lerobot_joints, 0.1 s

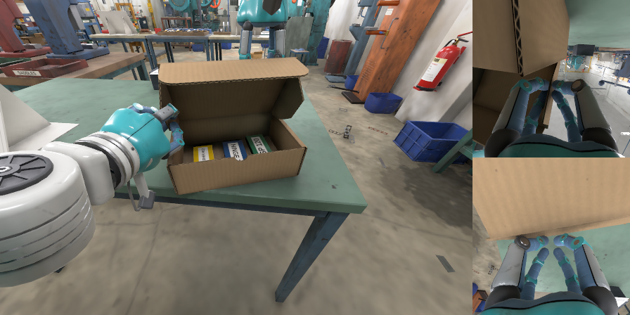R joints 84 20 -65 63 82 -94 13, 532 -44 174, 0 -1 -100, 70 72 -1, 16, tips 0 -15 123, 15 0 123, 0 14 123, -15 0 123. L joints 50 39 -92 125 -33 -93 58, 438 122 119, 97 -12 -19, -6 69 -73, 10, tips 0 11 122, 12 0 121, 0 -12 123, -10 0 120. Torso joints 485. Base. Head 0 40. Camera 162 1 268, 77 0 -64, 0 -100 0
{"right_j1.pos": 84.2, "right_j2.pos": 20.0, "right_j3.pos": -65.5, "right_j4.pos": 63.4, "right_j5.pos": 81.7, "right_j6.pos": -94.2, "right_j7.pos": 12.6, "right_grip.pos": 13, "right_thumb_x.pos": 0.0, "right_thumb_y.pos": -15.0, "right_thumb_z.pos": 123.0, "right_index_x.pos": 14.5, "right_index_y.pos": 0.0, "right_index_z.pos": 123.1, "right_middle_x.pos": 0.0, "right_middle_y.pos": 14.2, "right_middle_z.pos": 123.0, "right_ring_x.pos": -14.5, "right_ring_y.pos": 0.0, "right_ring_z.pos": 123.2, "left_j1.pos": 49.9, "left_j2.pos": 39.5, "left_j3.pos": -92.0, "left_j4.pos": 125.5, "left_j5.pos": -33.0, "left_j6.pos": -92.7, "left_j7.pos": 57.9, "left_grip.pos": 8, "left_thumb_x.pos": 0.0, "left_thumb_y.pos": 11.3, "left_thumb_z.pos": 121.8, "left_index_x.pos": 11.8, "left_index_y.pos": 0.0, "left_index_z.pos": 121.2, "left_middle_x.pos": 0.0, "left_middle_y.pos": -12.4, "left_middle_z.pos": 123.1, "left_ring_x.pos": -9.9, "left_ring_y.pos": 0.0, "left_ring_z.pos": 120.2, "t1.pos": 485.4, "forward.pos": 0.0, "left.pos": 0.0, "turn_left.pos": 0.0, "pan.pos": -0.1, "tilt.pos": 39.9}

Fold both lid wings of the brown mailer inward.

{"right_j1.pos": 83.6, "right_j2.pos": 20.4, "right_j3.pos": -65.7, "right_j4.pos": 65.1, "right_j5.pos": 81.5, "right_j6.pos": -94.1, "right_j7.pos": 13.7, "right_grip.pos": 13, "right_thumb_x.pos": 0.0, "right_thumb_y.pos": -14.9, "right_thumb_z.pos": 122.7, "right_index_x.pos": 14.8, "right_index_y.pos": 0.0, "right_index_z.pos": 123.3, "right_middle_x.pos": 0.0, "right_middle_y.pos": 14.5, "right_middle_z.pos": 123.1, "right_ring_x.pos": -14.9, "right_ring_y.pos": 0.0, "right_ring_z.pos": 123.4, "left_j1.pos": 55.9, "left_j2.pos": 46.3, "left_j3.pos": -88.4, "left_j4.pos": 135.0, "left_j5.pos": -15.7, "left_j6.pos": -87.9, "left_j7.pos": 53.0, "left_grip.pos": 6, "left_thumb_x.pos": 0.0, "left_thumb_y.pos": 8.8, "left_thumb_z.pos": 123.4, "left_index_x.pos": 14.8, "left_index_y.pos": 0.0, "left_index_z.pos": 122.7, "left_middle_x.pos": 0.0, "left_middle_y.pos": -11.2, "left_middle_z.pos": 122.8, "left_ring_x.pos": -15.4, "left_ring_y.pos": 0.0, "left_ring_z.pos": 122.7, "t1.pos": 484.5, "forward.pos": -0.2, "left.pos": 0.0, "turn_left.pos": 0.0, "pan.pos": -0.1, "tilt.pos": 39.9}
